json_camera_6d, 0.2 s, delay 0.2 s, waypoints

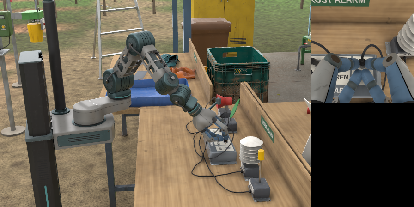R 283 143 1812, 69 68 26, -50 70 -51, 7, tips 0 -19 156, 19 0 156, 0 8 151, -10 0 152. Base. Camera 847, -4 -94 -33
{"arm": {"position": [0.283, 0.143, 1.812], "rotation": [0.528, -0.227, -0.818, -0.496, 0.699, -0.514], "gripper": 0.007, "thumb": [0.000, -0.019, 0.156], "index": [0.019, 0.000, 0.156], "middle": [0.000, 0.008, 0.151], "ring": [-0.010, 0.000, 0.152]}, "base": [0.000, 0.000, 0.000]}

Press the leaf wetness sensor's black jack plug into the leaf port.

{"arm": {"position": [0.292, 0.150, 1.814], "rotation": [0.525, -0.231, -0.819, -0.494, 0.701, -0.514], "gripper": 0.000, "thumb": [0.000, -0.009, 0.151], "index": [0.001, 0.000, 0.147], "middle": [0.000, 0.001, 0.147], "ring": [-0.002, 0.000, 0.148]}, "base": [0.000, 0.000, 0.000]}
